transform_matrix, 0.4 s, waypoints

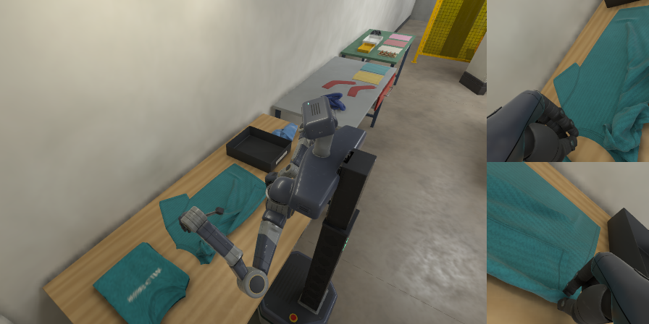R 325 -157 826, 5 0 -100, 100 -7 5, 0, tips 15 42 125, 16 56 126, 7 45 63, -10 42 56, -22 41 51. L 361 419 1042, 0 0 -100, -87 50 0, 0, tips 15 -43 123, 21 -53 126, 4 -51 125, -12 -51 122, -27 -53 109. Base. Camera -201 867 1987, 44 -63 -64, -82 -57 0
right matrix: 0.070 0.996 0.055 0.325 0.998 -0.070 -0.004 -0.157 0.000 0.055 -0.998 0.826; gripper: 0.000; thumb: 0.015 0.042 0.125; index: 0.016 0.056 0.126; middle: 0.007 0.045 0.063; ring: -0.010 0.042 0.056; little: -0.022 0.041 0.051
left matrix: -0.500 -0.866 -0.003 0.361 -0.866 0.500 -0.003 0.419 0.004 0.001 -1.000 1.042; gripper: 0.000; thumb: 0.015 -0.043 0.123; index: 0.021 -0.053 0.126; middle: 0.004 -0.051 0.125; ring: -0.012 -0.051 0.122; little: -0.027 -0.053 0.109
base: 0.000 0.000 0.000

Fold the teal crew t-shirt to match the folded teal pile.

right matrix: 0.020 0.998 0.053 0.321 1.000 -0.020 -0.002 -0.202 -0.001 0.053 -0.999 0.826; thumb: 0.021 0.082 0.100; index: 0.026 0.015 0.101; middle: 0.007 0.044 0.063; ring: -0.011 0.042 0.056; little: -0.021 0.041 0.052
left matrix: -0.500 -0.866 -0.002 0.360 -0.866 0.500 -0.003 0.418 0.004 0.001 -1.000 1.042; thumb: 0.015 -0.044 0.122; index: 0.022 -0.052 0.126; middle: 0.004 -0.050 0.125; little: -0.028 -0.054 0.109
